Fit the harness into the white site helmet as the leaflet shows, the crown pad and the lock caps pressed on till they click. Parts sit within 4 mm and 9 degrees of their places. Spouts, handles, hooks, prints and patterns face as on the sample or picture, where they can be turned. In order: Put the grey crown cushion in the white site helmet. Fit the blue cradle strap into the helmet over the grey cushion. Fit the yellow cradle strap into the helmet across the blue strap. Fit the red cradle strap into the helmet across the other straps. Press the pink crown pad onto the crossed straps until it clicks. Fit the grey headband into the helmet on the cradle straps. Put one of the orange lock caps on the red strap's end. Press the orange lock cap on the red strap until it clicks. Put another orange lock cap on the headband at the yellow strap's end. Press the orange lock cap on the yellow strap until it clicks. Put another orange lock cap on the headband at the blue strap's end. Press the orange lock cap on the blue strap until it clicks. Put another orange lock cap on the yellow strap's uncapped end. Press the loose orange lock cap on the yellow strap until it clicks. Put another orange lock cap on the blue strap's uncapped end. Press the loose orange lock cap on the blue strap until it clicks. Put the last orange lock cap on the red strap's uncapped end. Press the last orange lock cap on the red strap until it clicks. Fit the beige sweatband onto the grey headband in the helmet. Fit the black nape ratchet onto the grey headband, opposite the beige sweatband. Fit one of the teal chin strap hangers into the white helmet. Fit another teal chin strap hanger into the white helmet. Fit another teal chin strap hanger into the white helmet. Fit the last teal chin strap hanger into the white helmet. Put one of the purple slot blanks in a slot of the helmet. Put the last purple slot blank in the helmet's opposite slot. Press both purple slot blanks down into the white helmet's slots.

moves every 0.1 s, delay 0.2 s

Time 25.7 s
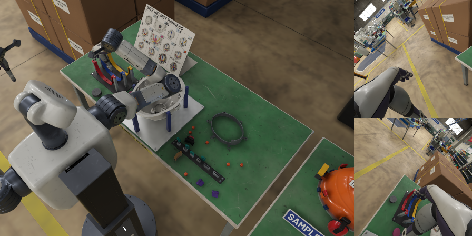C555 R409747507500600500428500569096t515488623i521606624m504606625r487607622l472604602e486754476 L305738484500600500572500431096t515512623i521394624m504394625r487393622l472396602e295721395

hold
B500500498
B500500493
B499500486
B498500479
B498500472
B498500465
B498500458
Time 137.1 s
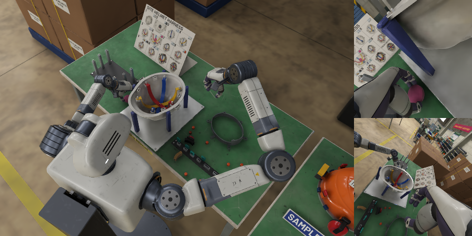C555 R534721442500600500443500583033t515523624i523570625m507571625r490540566l479539559e573704352 L426825517499600500415499447042t515483624i524427625m507425625r490460560l479460555e376782431

L500441500500489499500e499494507
L501442499500489500500r499499498l500499498
L503442499499488500500
L506442497499488500500
L511443495500489500500r500498499
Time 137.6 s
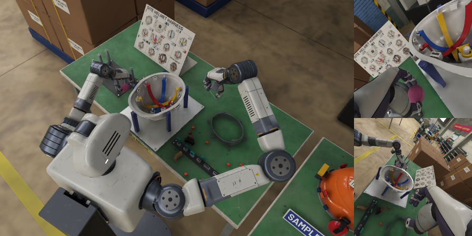C555 R534721442500600500443500583033t515523624i523570625m507571625r490540566l479539559e573704352 L427798516500600500426500433041t515483624i524427626m507425625r490458557l478459552e374780433

L519450491500490500500
L526458488500490500500
L534473484499490500500
L541485480500490500500
L546500477500490500500
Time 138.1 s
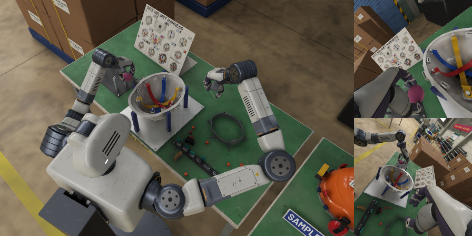C555 R534721442500600500443500583033t515523624i523570625m507571625r490540566l479539559e573704352 L435774513500600500440500420041t515483624i524427626m507425625r490457556l478459551e379774441

L549511476500490500500
L548521477499489500500
L546527478500489500500
L542533480500489500500
L537540481500489500500
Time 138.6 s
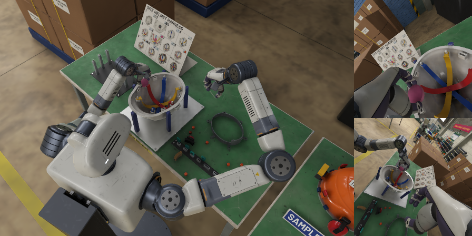C555 R534721442500600500443500583033t515523624i523570625m507571625r490540566l479539559e573704352 L457777502500600499455500411041t515483624i524427626m507425625r490457556l478459551e394777440

L530546485500489500500e510512483
L521550489500489500500e502511485
L512545495500491500500
L505536497500493499500
L502523499
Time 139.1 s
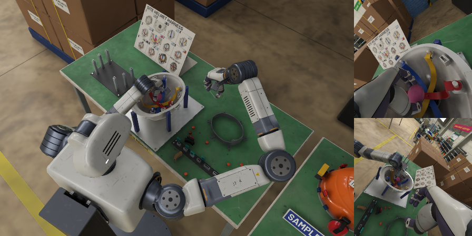C555 R534721442500600500443500583033t515523624i523570625m507571625r490540566l479539559e573703352 L472795496500600500470500404041t515483624i524427626m507425625r490457556l478459551e402784432

L500511500501498500500
hold
L500500500
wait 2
L501502500499500500500
L502504501t502485497i498508498e497497505
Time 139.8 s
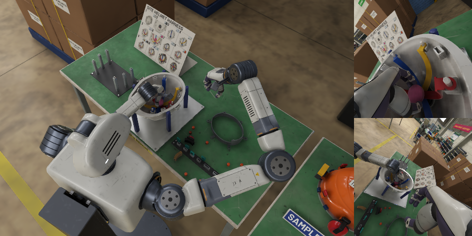C555 R534721442500600500443500583033t515523624i523570625m507571625r490540566l479539559e573704352 L473806495500600500477500403041t515483624i524427626m507425625r490457556l478459551e402786428

L502506501e495496507
L501506501e494496506
L501506500499500500500e496498504
L501506500
L500506501
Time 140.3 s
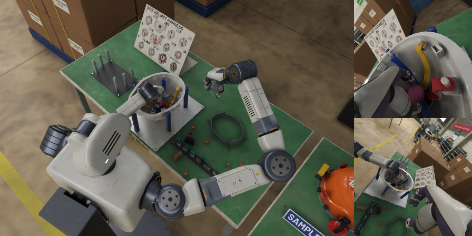C555 R534721442500600500443500583033t515523624i523570625m507571625r490540566l479539559e573704352 L474808495500600499477499403041t516483624i523427625m507426625r490457556l478459551e401785429

L500505500
hold
hold
L500500500
hold
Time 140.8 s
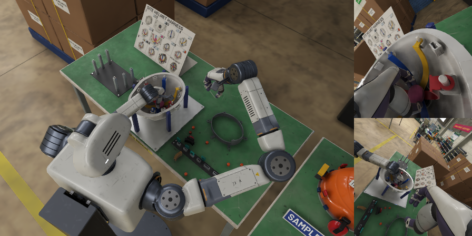C555 R534721442500600500444500583033t515523624i523570625m507571625r490540566l479539559e573704352 L474810495500600498477499403041t516483624i523427625m507426625r490457556l478459551e400785430

L500501500t500481497i499509499m499508498r500500501
L500504500t501470493i499514497m499514496
L499508499t502464489i498517495m499517494
L499511499t503463489i498519495m500518494
L499514499r500500499
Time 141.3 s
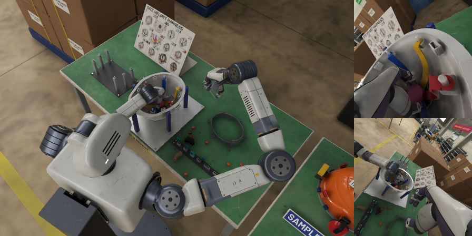C555 R534721442500600500443500583033t515523624i523570625m507571625r490540566l479539559e573704352 L474811495500600499477499403040t515482624i524427625m506426625r490457556l478459551e400785430

L499515499
L499516499
L499516499
hold
L499511499
L499506500
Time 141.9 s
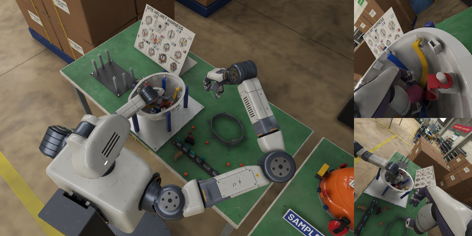C555 R533721441500600500443500582033t515523624i523570625m507571625r490540566l479539559e573704352 L474811495501600500477500403040t515482624i524428625m506426625r490457556l478459551e400786429

L499503500
L499501500
L499501500
hold
L500502500
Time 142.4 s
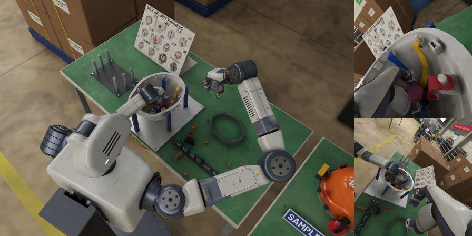C555 R534721442500600500444500583033t515523624i523570625m507571625r490540566l479539559e573704352 L474811495500600499477499403040t515482624i524428625m506426625r490457556l478459551e400786429

hold
hold
R502510501501504500500t500503500i500496500m500495500 L500501500t502481496i499509498m500509497
R504521502501509501500 L500500500t500499500i500500501m500501500
R508535503502514501500i500496500 Lt500502500i500498500m500498500
R509542504503517502500t500499500i500501500m500499500 L500498500t500504500i500496500m500496500
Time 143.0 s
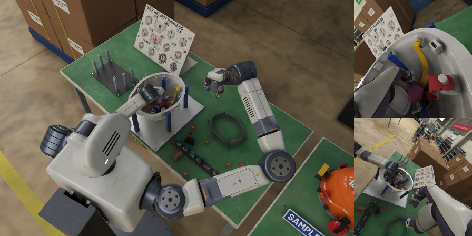C555 R534723442500600501446499584029t516525624i523569625m507568625r490540566l479539559e574704351 L474811495500600498477499403041t515483624i524428625m506426625r490457556l478459551e400786429

R510547504503520501500t500502500i500499500m500499499r500500499l500500499 L500489500t500507500i500492500m500492500r500501502l500501501
R509547504504520501500m499500500r501500500l500499500e504515484 L499477500t500505500i499492500m500492500r500503503l501503503
R509547504504520501500t500502500m500498500r500500499l500500499e503513486 L497460502t500502500i499495500m500497500r500501505l501502505
R509547504504520501500i500499500m500499500r500500498l500500499 L492451504t500499500i500499500r500501503
R509547504504520500500m501500500r499500500l500500501 L486445508r500500502l500500502
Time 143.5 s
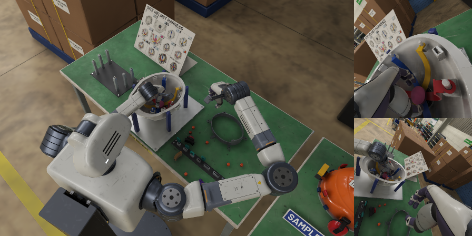C555 R538744444499600506474494596024t516527624i523566625m506566625r490540566l479539559e576712344 L474805495500600499477499403057t515490625i524418626m506417625r490459558l479461553e401785430

R509548504504520500500t500502500i500499500m500500499r500500499l500500499 L478447511500500500500r500500504l500499503
R508547504504520500500t500501500m500501500r500500501l500500501 L470451515
R508547504503520500500t500502500m500499500r500501499l501500499 L463456518l500500503e482482520
R508547505503520499500t499499501i500501501m500501501r500500502l501500501 L458463521r500500502
R509547505504520499500i500501500 L455469522
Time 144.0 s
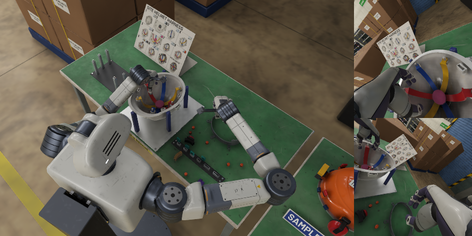C555 R543767446500599512507488599022t516529624i523565625m506565625r490540565l478539559e577720341 L464780500501600499477499403055t515488625i524418626m506418625r490459564l478460558e400778439

R508547505504521498500l500500501e494526512 L452475524r500501501
R508547504504521498500e493526513 L449479525r500501501
R507546504503520498500 L448482525501500500500
R507548504503520498500 L448483526
R506548504503520498500 L448484526
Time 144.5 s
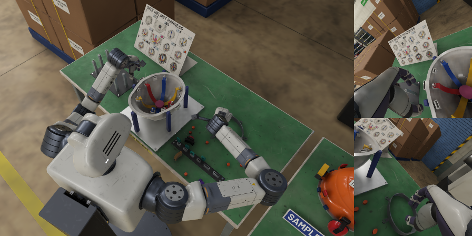C555 R547789449507598516539482590023t515527625i523566625m506566625r490540566l479539559e574732345 L441766510501600499477499403055t515488625i524418626m506418625r490460566l478461559e388771446

R506548503503520498500 L449484526
R505547503503520498500e482531519 L448484526
R503544502503519497500e481528520 L448483526
R501535502502515497500 L447484525
R500525501501511498500 L448485525
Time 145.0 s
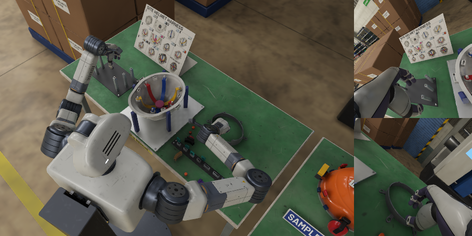C555 R550813450515597517566477572023t515527625i523566625m506566625r490540566l479539559e567748353 L416758523501600500477500403055t515488625i524418626m506418625r490460566l478461559e374764448

R501513500 L449485525
L452485524
R500500500 L462488518
L472491513501500501500
L486496507
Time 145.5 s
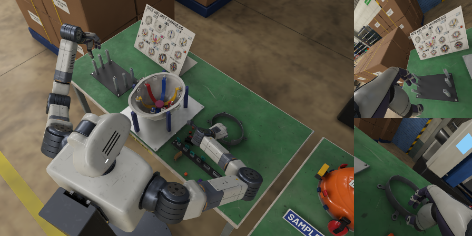C555 R551821451520597516574474562023t515527625i523566625m506566625r490540566l479539559e562755358 L393752533501600499477500403055t515488625i524418626m506418625r490460566l478461559e365755451

L495498503
hold
hold
R501506500t500507500i500496501m500495500
R501513501
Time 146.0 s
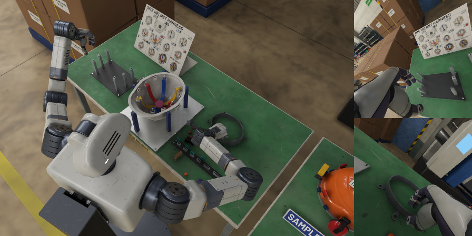C555 R550821451520597516574474562023t515527625i523566625m506566625r490540566l479539559e562755358 L386749536500600500477500403055t515488625i524418626m506418625r490460566l478461559e362752451

R501516500t500507500i500495500m500495500
R500514500t500506500i500493500m500495500
Rt500506500i500493500m500495500
R500504500t500506500i500493500m500495500
Rt500506499i500493499m500494499
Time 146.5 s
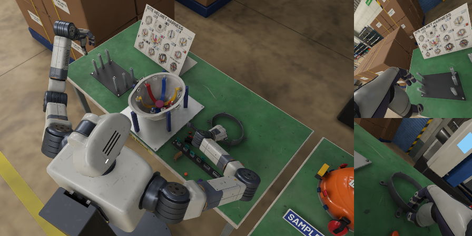C555 R551826451520597516574474562010t515535625i524560626m506560626r490540566l479539559e560757358 L386749536500600500477500403055t515488625i524418626m506418625r490460566l478461559e362752451

Rt500502499i500497499m500494500
Rt501508497i499495498m500498498r500500499
Rt502517494i498492497m499495497r500500497l500500498
R500500500t503525490i497489496m499492495l501500497
Rt503525490i497488495m499490495r500500497
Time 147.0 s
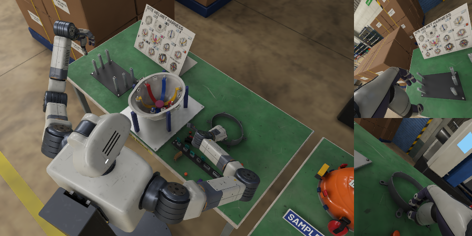C555 R551827451520597516574474562000t515539625i524554626m507554626r490540566l479539559e560758358 L386749536500600500477500403055t515488625i524418626m506418625r490460566l478461559e362752451

Rr500500497l501501497
Ri497487494m499489494r500500497
R500498500r500500497l500500498
R500490500501498500500r500500497l500500498
R500479500501495500500e511486493
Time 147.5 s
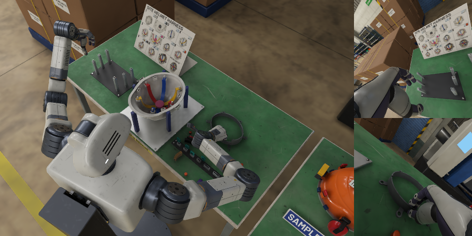C555 R551827451520597516574474562000t515541624i524554626m507555625r490540561l479540555e560758358 L386749536500600500477500403055t515488625i524418626m506418625r490460566l478461559e362752451

R501468500500489500500i497487495r500501497l500501498e517478489
R501460500500483500500e520472484
R500457499500480500500e521470479
R499455500500479500500t503523490r500501499l500501499e519469479
R497456501500480500500e516470482
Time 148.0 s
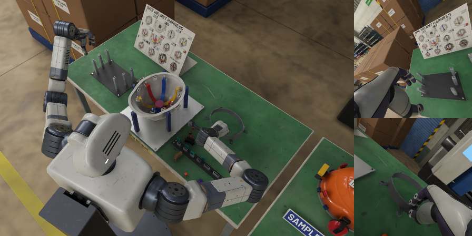C555 R551814451517597520563474574000t515542624i523554626m507555625r490541557l479541552e565751354 L386749536500600500477500403055t515488625i524418626m506418625r490460566l478461559e362752451

R496455503500480500500e514469484
R493457504500480500500r499501499
R490458507500479500500
R486460509500479501500
R483462511500480501500
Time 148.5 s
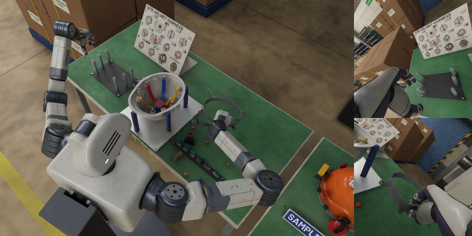C555 R548793452509597524534474590000t515542624i523554626m507555625r490542556l478542551e573736346 L386749536500600500477500403055t515488625i524418626m506418625r490460566l478461559e362752451

R479465514501480500500
R476469516501480500500e500477513
R472474518500480500500e498476519
R469476520500480500500
R467481521500479500500
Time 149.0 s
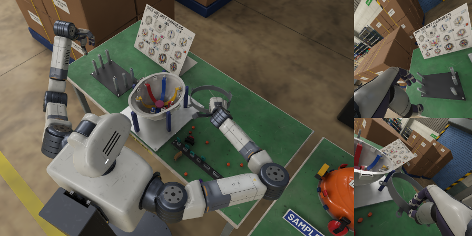C555 R538776458500597526502474597000t515542624i523554626m507555625r490542556l478542551e575725348 L386749536500600500477500403055t515488625i524418626m506418625r490460566l478461559e362752451

R466485522500479500500
R465488522500480500500
R464491522500480501500
R464493523500480501500
R464495524500479500500
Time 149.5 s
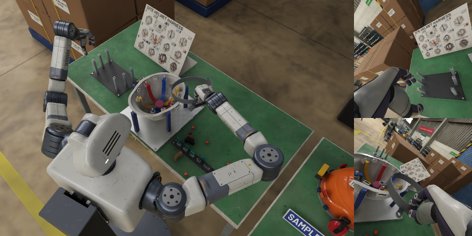C555 R521768468492597524469474592000t515542624i523554626m507555625r490542556l478542551e571716361 L386749536500600500477500403055t515488625i524418626m506418625r490460566l478461559e362752451

R463497524501479500500
R463500523501479500500e478515534
R463504523501480500500
R465509523500480500500
R470518519500481501500
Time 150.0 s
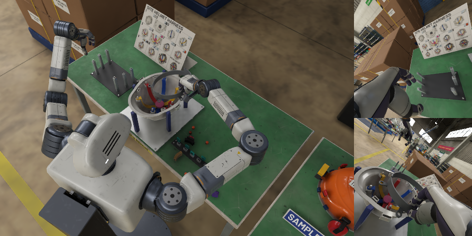C555 R503766479484597520440474576000t515542624i523554626m507555625r490542556l478542551e562720377 L386749536500600500477500403055t515488625i524418626m506418625r490460566l478461559e362752451

R477524514501482501500
R487525508501486500500
R495520503501490500500
R499511501
hold
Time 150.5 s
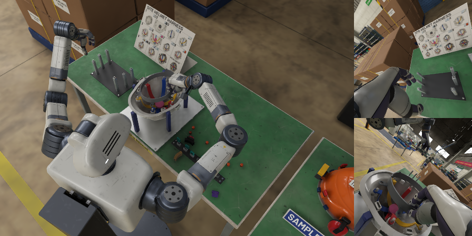C555 R491776486478597515421474556000t515542624i523554626m507555625r490542556l478542551e548732390 L386749536500600500477500403055t515488625i524418626m506418625r490460566l478461559e362752452

R500500500
hold
hold
R502504500501500502500
R504507500502501503500
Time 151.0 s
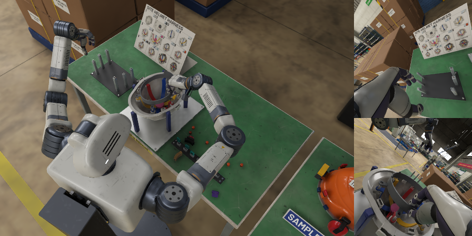C555 R491778486478596515420473554000t515542624i523554626m507555625r490542556l478542551e546734391 L386749536500600500477500403055t515488625i524418626m506418625r490460566l478461559e362752452

R504507499502501503500
hold
R500500500
hold
hold
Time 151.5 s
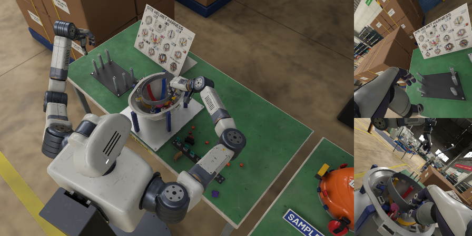C555 R492780486475595517421470554000t515542624i523554626m507555625r490542556l478542551e547737390 L386749536500600500477500403055t515488625i524418626m506418625r490460566l478461559e362752452

hold
hold
R500502500
R499504500499500500500
R499506500
R499506500
